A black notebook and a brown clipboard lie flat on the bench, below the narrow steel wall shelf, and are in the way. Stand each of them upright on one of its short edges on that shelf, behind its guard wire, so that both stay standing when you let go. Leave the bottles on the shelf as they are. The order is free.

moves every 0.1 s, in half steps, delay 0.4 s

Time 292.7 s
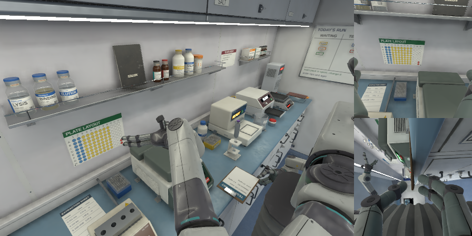C528 R629706437404500473500600500018t500481646i512517647m488517647e726654383 L475595394430521569570500571126t500597630i512405633m488404633e527583261

hold
hold
R502498500t500506500i500495500m500495500
hold
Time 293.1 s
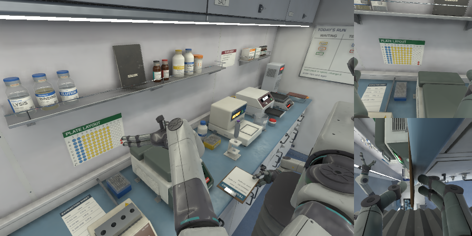C528 R623706435404500473500600500018t500481646i512517647m488517647e724655382 L475595394431521569570500571126t500597630i512405633m488404633e527583261

Rt500506500i500495500m500494500
Rt500506500i500494500m500494500
Rt500506500i500495500m500494500
Rt500506500i500494500m500494500
Rt500502499i500499499m500499499
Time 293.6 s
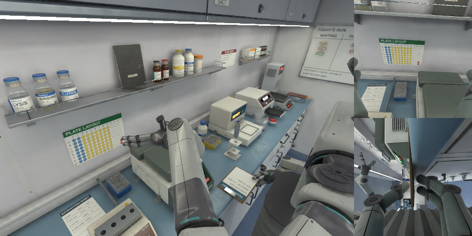C528 R623706435404500473500600500010t500486646i512513647m488513647e724655382 L475595394430521569570500571126t500597630i512405633m488404633e527583261

Rt500510494i500493496m500493496
Rt500519489i500486493m500486493
Rt500525485i500481491m500481490
Ri500482491
R503486503
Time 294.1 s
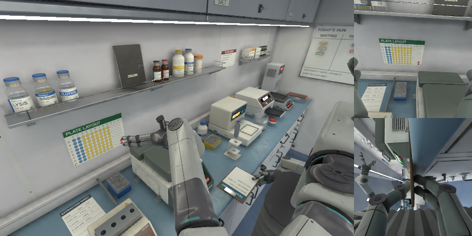C528 R623706435404500473500600500001t500490647i512508647m488508647e724655382 L475595394430521569570500571126t500597630i512405633m488404633e527583261

R505462505
R506444507
R506436507502500500500
R502432510508496500500
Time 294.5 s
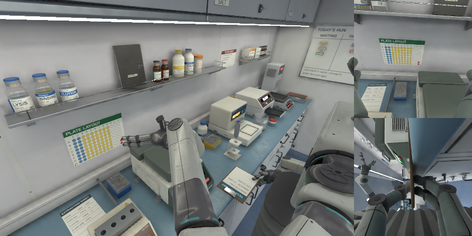C528 R623705435404500473500600500000t500492645i512507646m488507646e724655382 L475596394430521569570500571126t500597630i512405633m488404633e527583261

R499426513515490501500e517492510
R496420517519484502500e514498525
R493410522525480502500
R492406525527480502500
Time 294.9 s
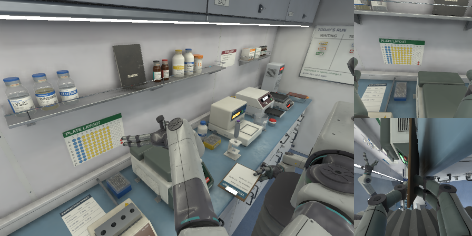C528 R624696436404501473501600501000t500492645i512507646m488507646e728652381 L475595394430521569570500571126t500597630i512405633m488404633e527583261

R490402525529478501500i500484492m500484492
R485404524529478501500
R479404524529478501500
R473406525527478502500
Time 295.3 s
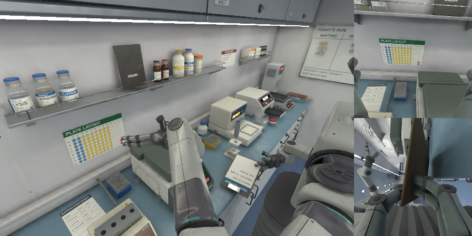C528 R623679439407506463500599515000t500491645i512506645m488506645e732651386 L475595394430521569570500571126t500597630i512405633m488404633e527583261

R467408524527478502500e477516602
R462408523529478501500
R456410523529478501500
R465428519523482503500
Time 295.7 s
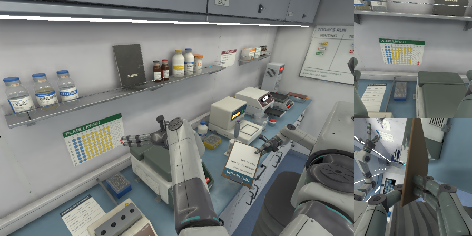C528 R619657444415517450495592539000t500491645i512507645m488506645e734653407 L475595394430521569570500571126t500597630i512405633m488404633e527583261

R484464510
hold
hold
hold
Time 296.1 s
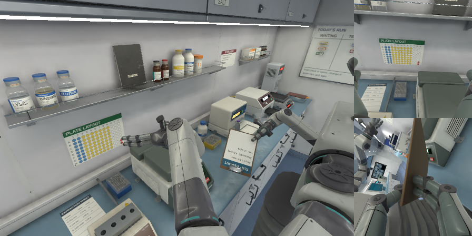C528 R611640449423527442488583554000t500491645i512507646m488506645e728654426 L475596395430521569570500571126t500597630i512405633m488404633e527583261

hold
hold
Le499498502
hold
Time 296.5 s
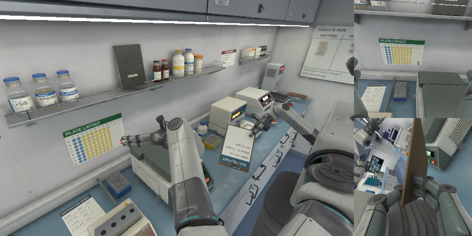C528 R609636450425529440486581557000t500491645i512507646m488506645e726654432 L475596395431521569570500571126t500597630i512405633m488404633e527583261

R503498497t500525485m500485493 Le500498500
Le500500500
Le500500500
Le499500502
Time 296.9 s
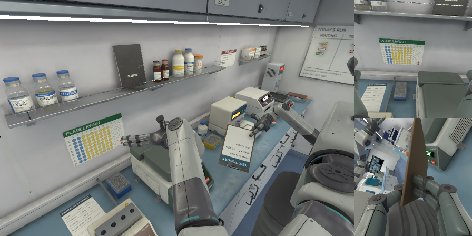C528 R609636450425529440486581557000t500491645i512507646m488506645e726654432 L475596395431521569570500571126t500597630i512405633m488404633e527583261

Le499500502
Le500500500
R497486503502498501500 L507498502e499500502
R476454510515490501500 L523500511502500501500e492500510
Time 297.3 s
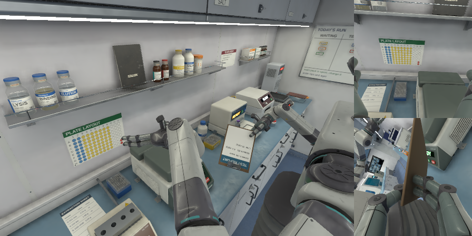C528 R609637450425529440486581557000t500491645i512507646m488506645e726653432 L475596394430521569570500571126t500597630i512405633m488404633e527583261

R457424519525482500500e441480613 L540502521503500503500e486462520
R448412523529478501500e424468629 L551506531503500503500
R446414525529478501500e416458621 L563504540503498505500
R446414523529478501500e409446608 L584504550504498507500
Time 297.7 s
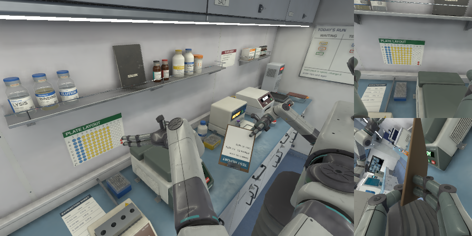C528 R608635450426530440485580558000t500491645i512507646m488506645e723652438 L476596395430521569570500571126t500597630i512405633m488404633e526583262

R449420519527480502500e409446590 L594506549504498509500
R462442513521486501500 L579504538504496509500
R474462510515490503500 L549500523503498505500
R477468508513492503500 L537504518502500501500e488470542
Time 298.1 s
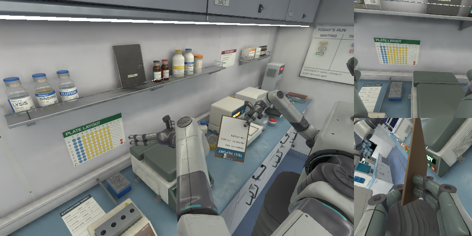C528 R598620454435542437476568569000t500491645i512507646m488506645e710647458 L481597400431520570571498570126t500597630i512405633m488404633e524581265

R476468504511492502500 L538504520e495422563
R471468507513490501500 L536504520502500501500e515364589
R462464513517488502500t500526484m500486494 L537500524503498503500e525366603
R455460517519486502500 L546504528501498506500e518416601
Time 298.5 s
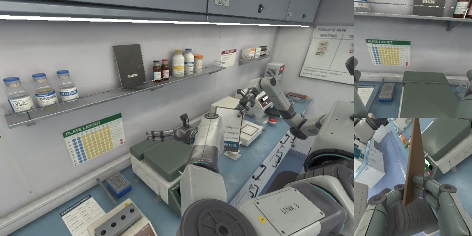C528 R589608458443552437466556576000t500491645i512507646m488506645e694637472 L496599409430514570570500571126t500597630i512405633m488404633e518568278

R442454516523484501500 L558506537503498503500e504462600
R430456515527480502500e420418534 L564508542503500503500e501484605
R421458515531478501500e430398533 L567508548503500503500e504492610
R422460517531480501500e427402522 L568506550505500503500e508498609
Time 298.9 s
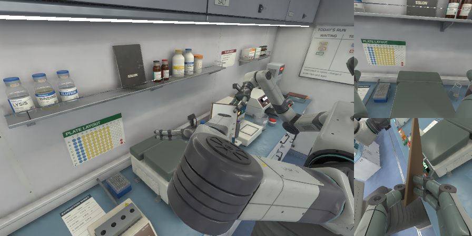C528 R582602459447558438460547579000t500491645i512507646m488506645e683631477 L503600413429512570570499571126t500597630i512405633m488404633e520546294

R422462517529480501500e424404510 L568504553e513502604
R422464517529480501500e423406498 L567502556502500501500e518506599
R428466517527482502500e430412490 L563500557e522508591
R433470514525482502500e437416484 L559500558500502502500e525510585
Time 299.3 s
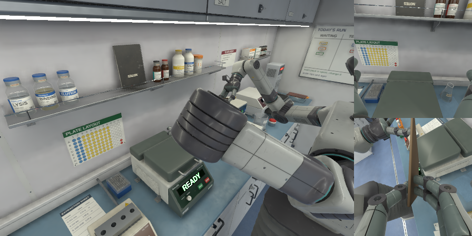C528 R567594463456570443448532579000t500492645i512507646m488507646e666614484 L515602423429508570570500572126t500597630i512405633m488404633e520540316

R445474511521486503500e446434480 L550498552e525512570
R455476509517488502500t500524485i500482491m500484493 L542498547e522510558
R472486503513492501500 L537498541
R490492500 L531496534
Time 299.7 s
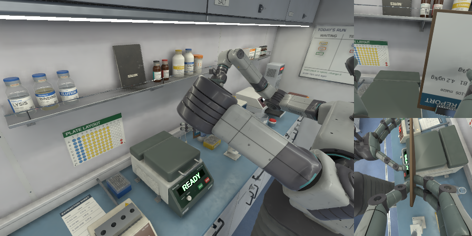C528 R548586468465582454435514575000t500492645i512507646m488507646e647590483 L531603438428506570570500572126t500597630i512405633m488404633e525542342

L522498522
hold
hold
hold
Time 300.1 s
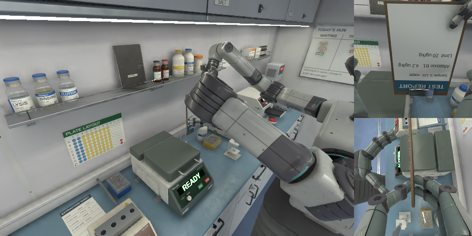C528 R540583470469586461429506570000t500492645i512507646m488507646e640583479 L539603448429506570570500571126t500597630i512405633m488404633e529543353

hold
hold
hold
R501496496 L499496496
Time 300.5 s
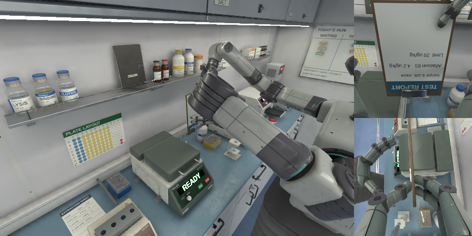C528 R540583470468586461429505570000t500493644i512507646m488507646e640583479 L541603450429506570570500571126t500597630i512405633m488404633e530544354

L499496494
hold
R501496496
L501498498
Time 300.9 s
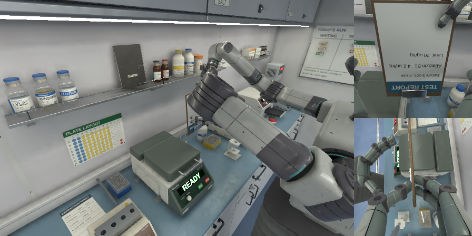C528 R540583470468586461429505570000t500493644i512507646m488508646e640583479 L540603450429506570570500571126t500597630i512405633m488404633e530544354

L500498500
R501496498 L493500512501498498500
L481504525503498495500
L476506530502498493500
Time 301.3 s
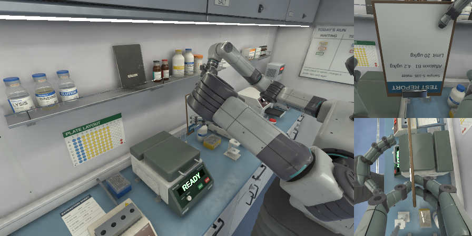C528 R540583470468586461429505570000t500493644i512507646m488508646e640583479 L540603450429506570570500571126t500597630i512405633m488404633e529543353

Rt500523487m500483492 L476506530501498494500
L479502526
L480502521500498498500
L481500517
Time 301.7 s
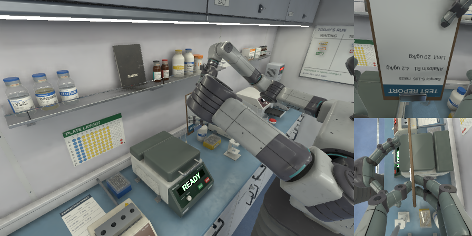C528 R540583470468586461429505570000t500493644i512507646m488508646e640583479 L537604454428507569569498572126t500597630i512405633m488404633e529545354

L483500514
L490498509
hold
hold
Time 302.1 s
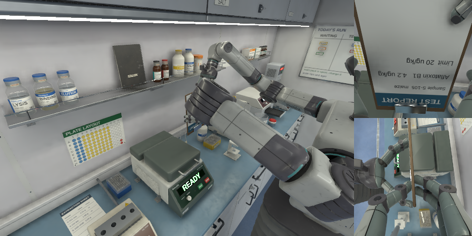C528 R540583470468586461429505570000t500492645i512507646m488507646e640583479 L532605460427509568568496573126t500597630i512405633m488404633e528548356

hold
hold
hold
hold
hold
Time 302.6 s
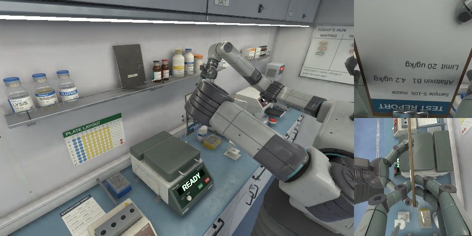C528 R540583470468586461429505570000t500492645i512507646m488507646e640583479 L530606461427509568568496573126t500597630i512405633m488404633e528549356

Lt500495504i500505503m500505503
Lt500490509i500511508m500511508
Lt500488509i500512508m500512508
Lt500488509i500508505m500511507
Lt500496502i500503501m500502501
Lt500494503i500505502m500504502
Lt500492504i500508504m500507503
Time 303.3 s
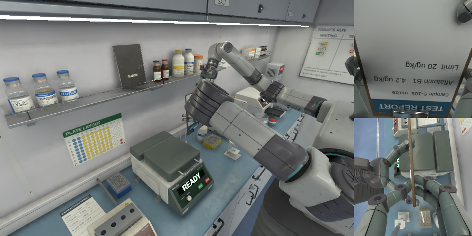C528 R540583470468586461429505570000t500492645i512507646m488507646e640583479 L530606461427509568568496573126t500591636i512411638m488411638e528549356

Lm500508504
hold
Li500508504
hold
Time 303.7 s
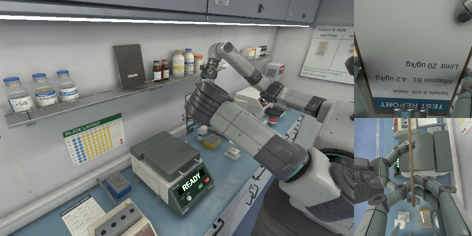C528 R540583470468586461429505570000t500492645i512507646m488508646e640583479 L530606461427509568568496573126t500590636i512412637m488412638e528548356

hold
Rt500513493i500489495m500490496
Rt500501500i500499500m500499500
Rt500499500i500501500m500501500
Rt500499500i500502500m500502500
Rt500499499i500502499
Rt500498499i500502499m500502499
Rt500492500i500508500m500508500
Rt500486500i500513500m500513500
Rt500483501i500517501m500517501 L501496498
Rt500482500i500519500m500519500
Rt500482500i500519500m500519500
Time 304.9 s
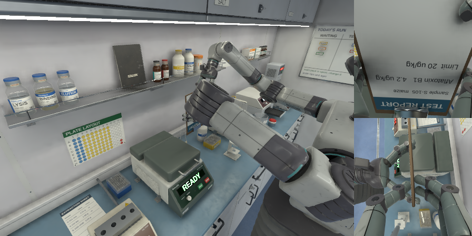C528 R540583470468586461429505570007t500487645i512512646m488512646e640583479 L530606461427509568568496573126t500590636i512412638m488412638e528549356

Rt500481500i500519500m500519500
Rt500481500i500519500m500519500
Rt500484500i500517500m500516500
Ri500511500
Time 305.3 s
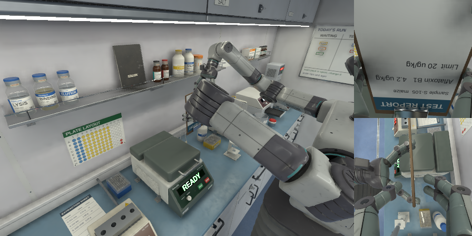C528 R540583470468586461429505570049t500466645i512532646m488532647e640583479 L530606461427509568568496573126t500590636i512412638m488412638e528549356

hold
Rt500498500
Rm500501500
hold
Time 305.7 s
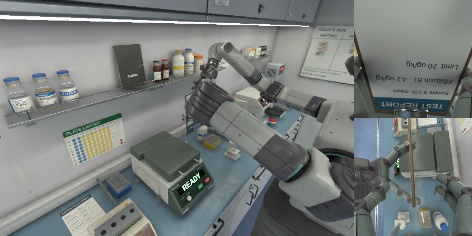C528 R540583470468586461429505570086t500448646i512551647m488551647e640583479 L530606462427509568568496573126t500590636i512412638m488412638e528549356

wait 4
R503496497
R507488502
R517470510e507470504
R529458518e521460509
R541458523e528468512
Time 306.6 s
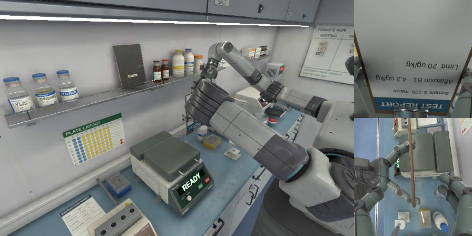C528 R540583470468586461429505570092t500445646i512554647m488554647e640583479 L530606461427509568568496573126t500590636i512412638m488412638e528549356

R553470524e542472519 L499494494
R564488526e555490524 L488490486e494492485
R574502525e564510526 L478484478
R582518523 L471478472
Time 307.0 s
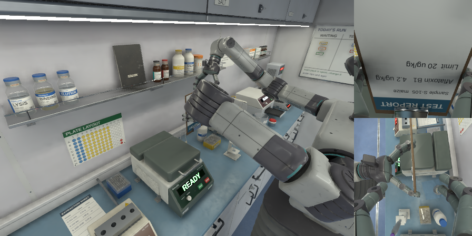C528 R544577473468586461429505570092t500445646i512554647m488554647e643578480 L530606461427509568568496573126t500590636i512412638m488412638e528549356

R585534521 L465482467i500509505
R583534521 L460474462500502498500
R580532518 L453470458498502499500
R569528514 L448466457
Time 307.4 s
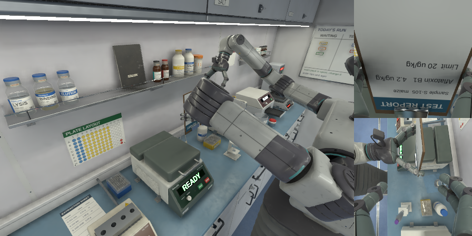C528 R558576479467586461429505570092t500445646i512554647m488554647e655576486 L527604459427509568568496573126t500590636i512412638m488412638e527547353

R561524512 L443464452e485484428
R550520511 L436460450498500500500e487486419
R534512506 L433452446e488488408
R516504500 L429450445498500499500e491496403
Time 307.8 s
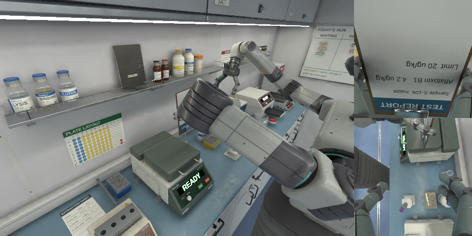C528 R577584485467586461429505570092t500445646i512554647m488554647e676585491 L516598450428510569569496572126t500590636i512412638m488412638e522544336

L425442444e496498400
L425442446498500499500e500504405
L428440448498500499500e497520410
L429438451e494534415
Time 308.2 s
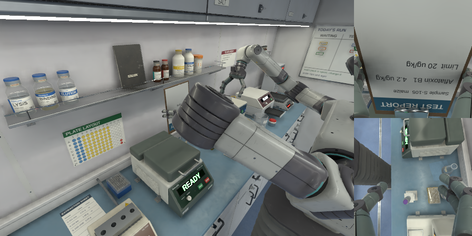C528 R584588487467586461429505570092t500445646i512554647m488554647e683587491 L505590441428510569569497572126t500590636i512412638m488412638e520541322

R502498500 L427434452498500499500e496540423
L431434455e499540435
L431434455498502500500
L427434454e501532454
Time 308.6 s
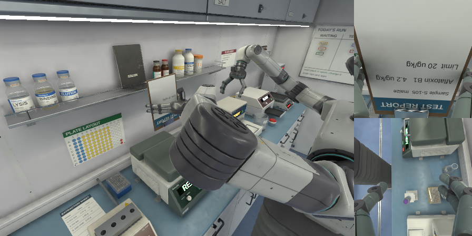C528 R584588487468586461429505570092t500445646i512554647m488554647e684587491 L489578429429512569569498572126t500590636i512412638m488412638e520543301

L429432460e501522471
L428436468498500499500
L429438480
L431438496
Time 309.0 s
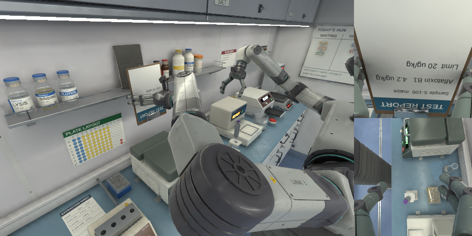C528 R584588487468586461429505570092t500445646i512554647m488554647e683587491 L471563418429514569570499572126t500590636i512412638m488412638e520553283

L436444509
L443450518498502500500
L452458522
L459462524
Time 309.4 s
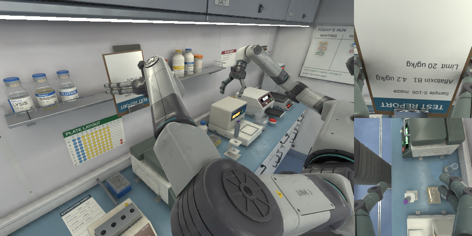C528 R584588487468586461429505570092t500445646i512554647m488554647e683587491 L455550414429515569570499572126t500590636i512412638m488412638e521552283

L465468527e498478550
L470472528
L480480521
L492490508
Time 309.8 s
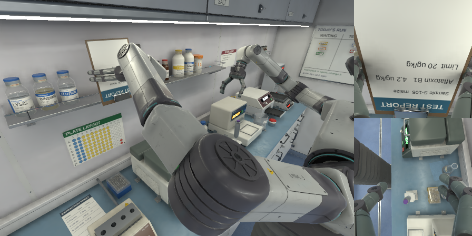C528 R584588487468586461429505570092t500445646i512554647m488554647e683587491 L444543418430516570570500571126t500590636i512412638m488412638e520549289

hold
hold
L505496497
hold
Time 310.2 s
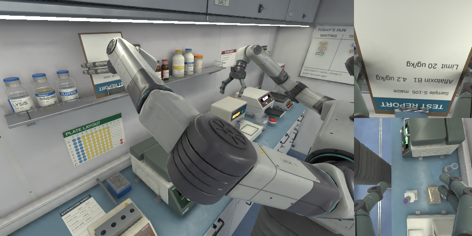C528 R584588487468586461429506570092t500445646i512554647m488554647e683587491 L438538423430516570570500571126t500590636i512412638m488412638e519546298

hold
R504498501
hold
hold
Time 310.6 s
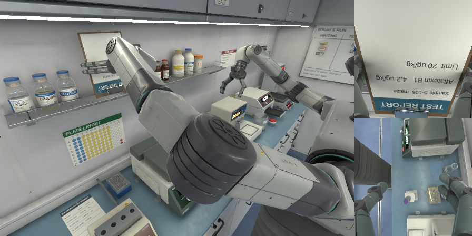C528 R584588487468586461429505570092t500445646i512554647m488554647e684587491 L438538423430516570570500571126t500590636i512412638m488412638e519546298

hold
L485496516
L467496535
L458498549
L456496550
